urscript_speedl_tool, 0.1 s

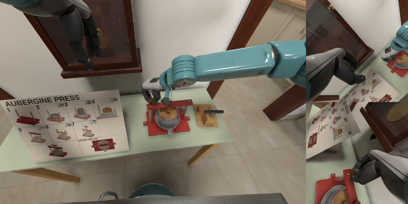R -7 408 328, -1 100 0, -79 -1 61, 10, tips 15 33 124, 21 57 125, 4 58 125. L -136 150 245, 0 100 0, 3 0 -100, 32, tips 15 -23 125, 21 -70 126, 4 -70 125. Base. Head -2 52. Camera 603, 0 79 62, 100 0 0

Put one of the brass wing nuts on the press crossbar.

speedl(in_tool([0.025, 0.003, 0.023, 0.00, 0.00, 0.00]), a=5) # right
rq_move(255) # right
set_thumb([0.000, 0.000, 0.000]) # right
set_index([0.000, 0.000, 0.000]) # right
set_middle([0.000, 0.000, 0.000]) # right
speedl(in_tool([0.000, 0.000, 0.000, 0.00, 0.00, 0.00]), a=5) # left
rq_move(170) # left
set_thumb([0.000, 0.000, 0.000]) # left
set_index([0.000, 0.000, 0.000]) # left
set_middle([0.000, 0.000, 0.000]) # left
set_base([0.000, 0.000, 0.00])
set_head([0.00, 0.00])
